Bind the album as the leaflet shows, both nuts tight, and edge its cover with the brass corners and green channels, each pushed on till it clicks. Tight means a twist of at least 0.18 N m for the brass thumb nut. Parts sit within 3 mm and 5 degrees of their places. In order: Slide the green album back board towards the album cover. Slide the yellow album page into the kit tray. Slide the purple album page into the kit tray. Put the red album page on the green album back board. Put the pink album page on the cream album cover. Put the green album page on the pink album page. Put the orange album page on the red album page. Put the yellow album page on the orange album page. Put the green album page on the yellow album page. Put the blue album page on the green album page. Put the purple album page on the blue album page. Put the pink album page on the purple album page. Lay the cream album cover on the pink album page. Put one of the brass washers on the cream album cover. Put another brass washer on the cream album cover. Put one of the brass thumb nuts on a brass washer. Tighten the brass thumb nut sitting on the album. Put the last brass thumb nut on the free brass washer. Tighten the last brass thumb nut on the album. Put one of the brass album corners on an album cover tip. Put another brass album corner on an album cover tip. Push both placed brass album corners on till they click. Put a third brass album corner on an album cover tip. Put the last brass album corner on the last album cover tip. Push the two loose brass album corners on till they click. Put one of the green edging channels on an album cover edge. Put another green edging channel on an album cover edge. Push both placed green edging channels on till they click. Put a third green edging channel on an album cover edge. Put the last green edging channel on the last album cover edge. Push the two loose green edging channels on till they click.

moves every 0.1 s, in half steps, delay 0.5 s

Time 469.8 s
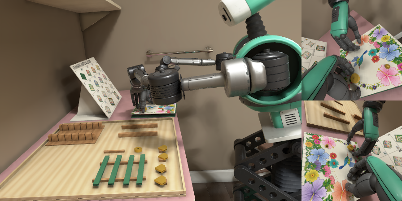C515 R500584570499600500426499433010t515534625i521559625m504560625r487560622l472562609e599544599 L487586544501600500504500400047t515484624i521423625m504422625r488422622l472419610e508538439

L535506501i500508500
L537504501i500507500m501506499
L534504504i500501500m501509499
Rt502502499 L522504517i500499500m501508499
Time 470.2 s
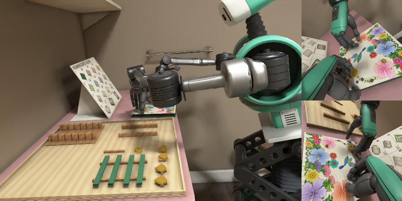C515 R500584570499600500426499433010t515534625i521559625m504560625r487560622l472562609e599544599 L487586539500600500504500400050t515484624i521416625m504422625r488422622l472419610e507538433

L499504531i500498500m500502500r502507499
L464504527m500499500r501506499
L438504512m500498500r500502500
L443504486r500499500
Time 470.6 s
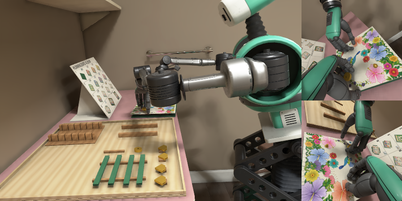C515 R500584570499600500426499433010t515534625i521560626m504560625r487560622l472562609e599544599 L494586539500600500504500400047t515484624i521424625m504420625r486416622l472419610e507538431

Rt502503500 L467504471
L495504475r500499500e494494471
L516504490
R503538503t502503500 L528504498i500507500
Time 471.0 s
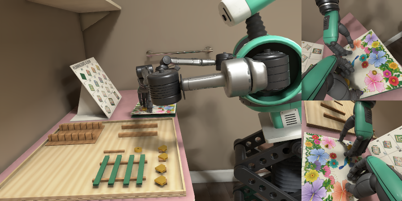C515 R500584570499600500426499433011t515533624i521559625m504560625r487560622l472562609e599544599 L492586543500600500504500400046t515484624i521423625m504423625r488423621l472419610e508538437

L535506501i500508500
L539506502i500507499m501506499
L536504505i500502500m501509499
L524504518i500499500m500509499
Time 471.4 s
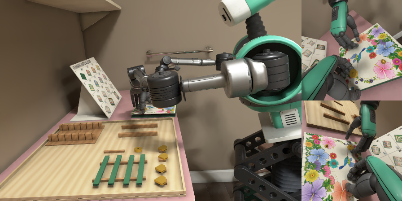C515 R500584570499600500426499433011t515534624i521559625m504560625r487560622l472562609e600544599 L487586539500600500504500400050t515484624i521416626m504422625r488422621l472419610e507538433

Ri499503501 L501504530i500498500m500502500r501507499
Rt502503500 L464504527i500498500m500499500r501506499
L438504512r500501500
L441504488m500498500
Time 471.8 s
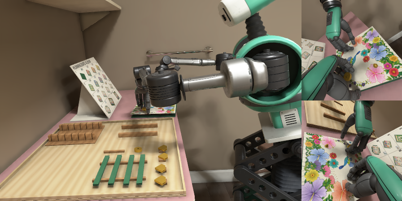C515 R500584570499600500426499433010t515534624i521560626m504560625r487560622l472562609e599544599 L494586539500600500504500400047t515484624i521425625m504419625r486416622l472419610e507538431

L465504470
Ri500502500 L495504475r500499500e494494471
L518504491
R501538503 L529504501i500507500
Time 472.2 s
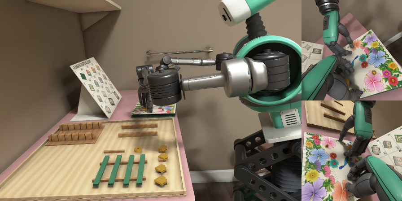C515 R500584570499600500426499433010t514534624i521560625m504560625r487560622l472562609e599544599 L494586543500600500504500400046t515485624i521423625m504424625r488423621l472419610e508538436

L535506503i500508500
Rt502501500i500501501 L537506501i500507500m501506500
L534504504i500501500m501508500
Ri501500501 L522504517i500499500m501508499
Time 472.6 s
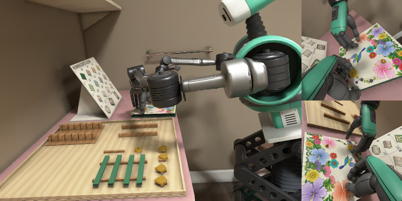C515 R501584570499600500426499433010t514535625i521560625m504560625r487560622l472562609e599544599 L487586539500600500504500400050t515484624i521416626m504422625r488422621l472419610e507538434

Rt502501499 L501504530i500498500m500503499r501507500
L466504527m500499500r501506500
L438504512r500501500
L442504486t500499500
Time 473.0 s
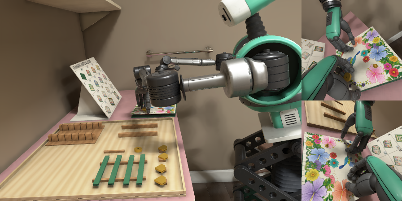C515 R500584571499600500426500433010t515535624i521560625m504560625r487560622l472562609e599544599 L494586539500600500504500400047t515484624i521425626m504420626r486416622l472419610e507538432

L465504470m500499500
Rt501503500i500503501 L495504475r500499500e494496471
L518504491e496492480
L530504499i500506499
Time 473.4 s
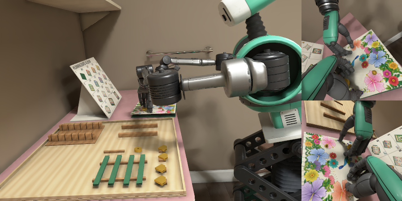C515 R500584570499600500426499433011t516533624i521559625m504560625r487560622l472562609e599544599 L494586543500600500504500400046t515485624i521423626m504424625r488423622l472419610e508538436

Rt501503500 L535506501i500508499
L539506502i500507499m501505499
Rt500503500 L536504505i500502500m501508499
Ri499503501 L524504518i500499501m501508499
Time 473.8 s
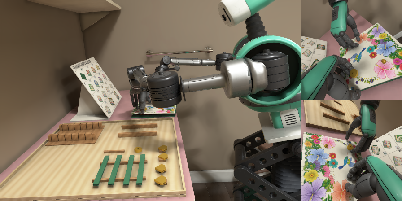C515 R500584570499600500426499433011t516533624i521559625m504560625r487560622l472562609e599544599 L487586539500600500504500400050t515484624i521416626m504422625r487422622l472419610e507538433

L501504530r502507499
L464504527i500498500m500499500r501506499
L439504514r500501500
L443504488t500498500
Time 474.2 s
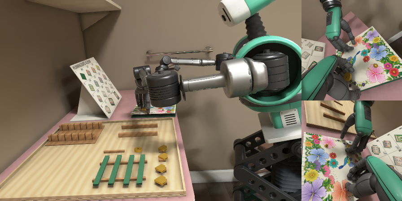C515 R500584571499600500426499433010t516534624i521559625m504560625r487560622l472562609e599544599 L494586539500600500504500400047t515484624i521424625m504419626r486417622l472419610e507538432

Ri501502500 L465504470e496498474
L493504475r500499500e494496471
Ri501502501 L518504491i500502500e498496480
Rt501501500 L530506499i500507500
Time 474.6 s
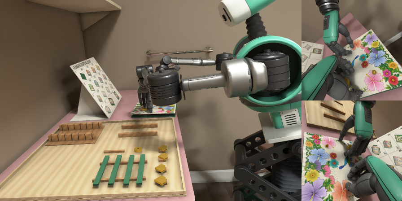C515 R500584570499600500426499433010t515535624i520560625m504560625r487560622l472562609e599544599 L492586543500600500504500400047t515485625i521423625m504424625r488423621l472419610e508538437

L535506501t500501500i500508500
L539506502i500507500m501506500
L536506505i500501500m501509499
L524506518i500499500m501508499
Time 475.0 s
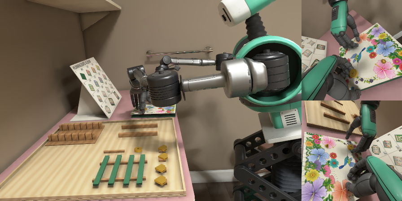C515 R500584571499600500426499433010t515535624i521560625m504560625r487560622l472562609e599544599 L487586539500600500504500400049t515484625i521417625m504422625r488422621l472419610e507538434

Rt500501499 L501504530i500498500m501504499r501507500
L460504527i500497500m501500500r501506500
L430504516t500495499m500498500r500501500
Rt500502500 L443506507i500501500m499499500
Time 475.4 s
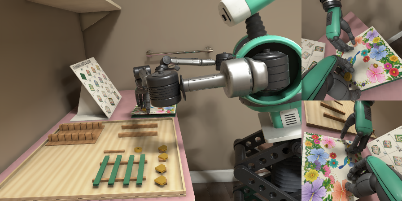C515 R500584571499600500426499433010t516534625i521559625m504560625r487560622l472562609e599544599 L494586539500600500504500400047t515484625i521425625m504419626r486417622l472419610e507538431

R503538503 Lt499498500i501500500m499498500
Ri500504501 Li501500500r500499500
Li500499500
L496504499
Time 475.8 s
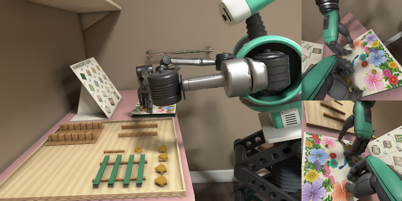C515 R500584570499600500426499433010t515534624i521558625m504560625r487560622l472562609e599544599 L493586543500600500504500400050t515489625i521423625m505425625r488423622l472419610e508538436

Rt499501500 L493504483t499500500e495494477
L493504468
L504502474
L520502490
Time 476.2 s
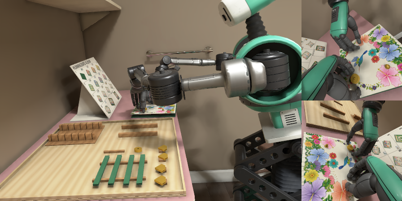C515 R500584570499600500426499433010t515535624i521559625m504560625r487560622l472562609e599544599 L487586544500600500504500400046t515484624i522423625m504422625r488422622l472419610e508539439

Ri500504501 L532504499t500501500i500508500
Rm500499500 L537504501i500510500m501503500
Rt499500501 L539504502i500508500m502507500
Ri500503502 L534504504i500501500m502510499
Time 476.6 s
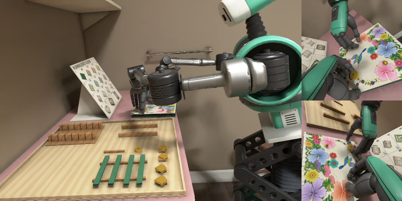C515 R500584570499600500426499433009t515535624i521559625m504560625r487560622l472562609e599544599 L486586540500600500504500400047t515483624i521420625m504422625r488422622l472419610e508538435

Rt499499501 L522506517i500498500m501509499r502506500
L501504532m500503499r502508499
L464504527m500499500r501508499
Rt499499500m500501500 L438504512r500502500
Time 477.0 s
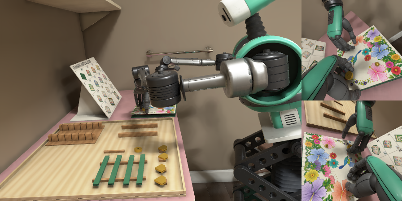C515 R500584570499600500426499433009t515535624i521560625m504560625r487560622l472562609e599544599 L492586539500600500504500400050t515484624i521422626m503415626r487421622l472419610e507538432

L441504488m500498500r500499500e501500498
Rt499498500i501505501 L465504470e495496475
L495504475
L518504491
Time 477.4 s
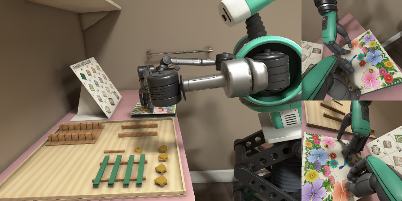C515 R500584570499600500426499433008t515535625i521559626m504559625r487560622l472562609e599544599 L496586542500600500504500400046t515485624i521423626m504425625r488422621l472419610e508538436

L530504499i500508499
L537504501i501510499m500502500
L541504502i500509499m501506500
Rt498498501 L538504506i500503500m502510499
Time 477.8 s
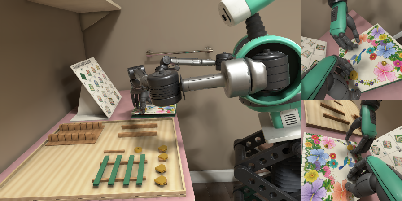C515 R500584570499600500426499433009t515534624i521558625m504560625r487560622l472562609e599544599 L487586540501600500503500400049t515485624i521419626m504423625r488422621l472419610e508538434

R503538503i500505501 L526506519i500498501m501510499
L503506530m500504499r502506500
L464504527m500499500r501504500
Rt499496501i500505502 L438504512i500499500r500501500
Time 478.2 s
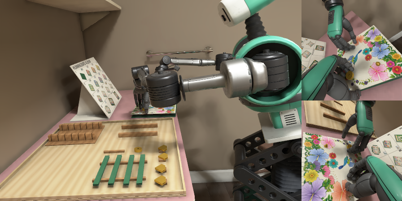C515 R500584570499600500426499433009t516535624i521559625m504560625r487560622l472562609e599544599 L492586539500600500504500400051t515485624i521422625m503415626r488422621l472419610e507538432

L442504486m500498500e499498497
L465504470r499499500e496496474
L495502477
Rt499496501 L518504491
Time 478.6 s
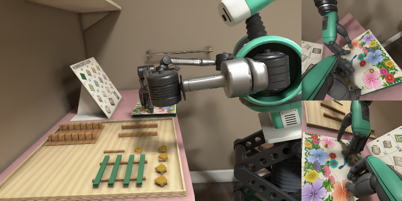C515 R500584570499600500426499433009t515536624i521560625m504560625r487560622l472562609e599544599 L496586543500600500504500400046t515485624i521423626m504425625r488422621l473419610e508538436

L530506499i500507499
L535506503i500508499
Rt499496502 L545506504i500509499m502503500
L538504506i500504500m502507499
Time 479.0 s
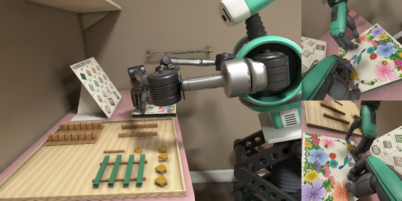C515 R500584570499600500426499433009t515535624i521559625m504560625r487560622l472562609e599544599 L487586539500600500504500400049t515485624i521417626m504423625r487422621l472419610e507538433

Rt499495502 L526504519i500499500m502509499
L502504532m501505499r502506500
L460504527m500500501r502505500
Rt499493501 L429504513m499498500r501501500
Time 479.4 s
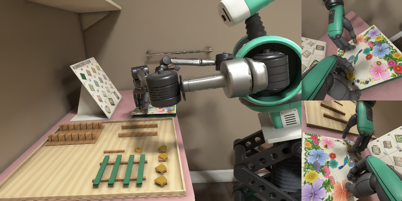C515 R500584570499600500426499433009t515535624i521559625m504560625r487560622l472562609e599544599 L492586539500600500504500400050t515485624i521423625m502415626r487422621l472419610e507538431

L444504503
L478504504
Rt500493501
hold
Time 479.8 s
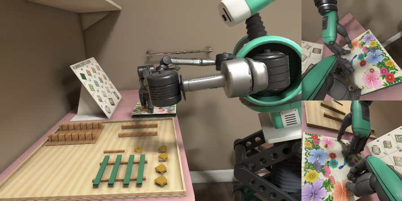C515 R500584570499600500426499433008t515536625i521559626m504560625r487560622l472562609e599544599 L496586543500600500504500400046t515485624i521423625m505424625r487422622l473419610e508538436

Ri500507501 L497504503500496500500t500497500i500502500m500502500r500503500l500501500e499492497
Ri500507502 L499504504500484500500t500495500i500504500m500504500r500505500l500503500e498486493
Ri500508502 L501502503500470500500m500504500
Rt500493502 L503502503498464499500t500499500i500501500m500501500r500503500l500503500
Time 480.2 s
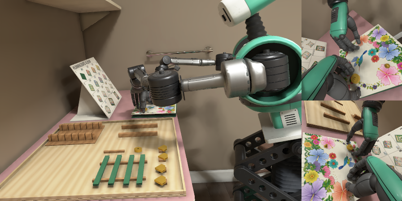C515 R500584570499600500426499433009t515535624i521559625m504560625r487560622l472562609e599544599 L487586543501600500503500400047t515485624i521423625m504422625r488422622l472419610e508539438

L503502505499462497500t501495499i500502500m500501500l500504500
L503502505501462498500t501488498i500505500m500502500
L501504504500462500500t500499500i500499500m500500501
L499504504498462499500t500494499i500503500m500502500
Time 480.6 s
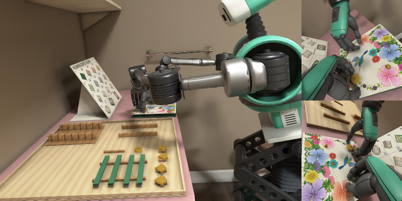C515 R500584570499600500426499433010t515534624i521559625m504560625r487560622l472562609e599544599 L487586543500600500512500401041t514482624i521425625m504425625r488426622l472421610e508537437

L498504506498462499500t500505501i500499500m500501500
L498504506498462499500t500503501e502486515
Ri501508502 L497504503500462500500
L495504503498462499500
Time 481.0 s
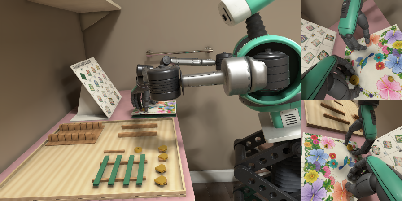C515 R500584570499600500426499433009t515535624i521559625m504560625r487560622l472562609e599544599 L489585543500600500539500408031t515474623i521429625m504427625r488427622l472425610e508534436

Rt500492502 L497504503498462499500
L499504504498462499500
Rt500492503i500508503 L497504503500462500500
L495504503498462499500e508492528
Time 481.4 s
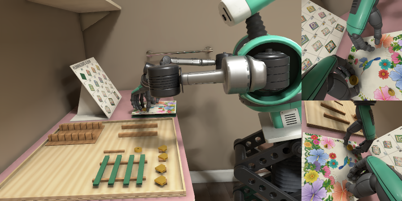C515 R500584570499600500426499433009t515535624i521559625m504560625r487560622l472562609e599544599 L489585544500600500563500422034t515477624i521428625m504428625r488427622l472426610e508532439

L497504503498462499500
Rt500491502i500509502 L496504505498462499500
Rt500490502 L497506503498464499500
L497504503500478500500
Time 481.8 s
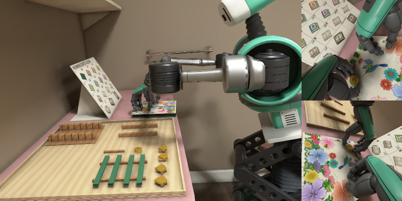C515 R500584570499600500426499433009t515535624i521559625m504560625r487560622l472562609e599544599 L489585544500600500582500443035t515478625i521428625m504428625r488427622l472426610e509531444

hold
Rt500489501i500509501
Rt501489501
hold
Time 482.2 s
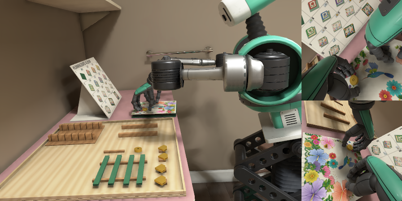C515 R500584570499600500426499433008t515536625i521559626m504560625r487560622l472562609e599544599 L489585544500600500595500469035t515478625i521428625m504428625r488427622l472426610e511531450

Rt501489502 L495502503
L493500502
hold
Rt501489503i501509503
